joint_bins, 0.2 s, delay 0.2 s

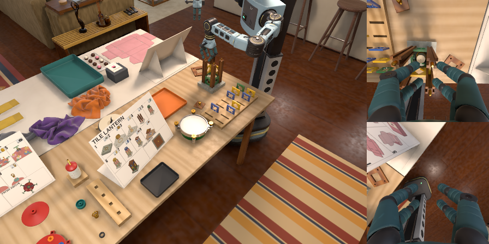R joints 100 82 -88 124 -82 98 -29, 379 -320 274, 1 0 -100, -31 -95 -1, 36, tips 19 -26 131, 19 26 131, -19 26 131, -19 -25 131. L joints 84 47 -81 109 -92 96 3, 450 162 227, 1 0 -100, 52 -86 0, 31, tips 19 24 131, 19 -23 131, -19 -17 129, -19 17 129. Torso joints 745. Base. Camera 979 1539 1157, -17 -67 -72, -97 26 -1

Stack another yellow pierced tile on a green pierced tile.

128 128 128 128 128 128 127 83 128 128 128 128 128 128 128 128 128 128 128 128 124 167 132 140 131 126 148 69 128 128 128 128 128 128 128 128 128 128 128 128 128 128 128 128
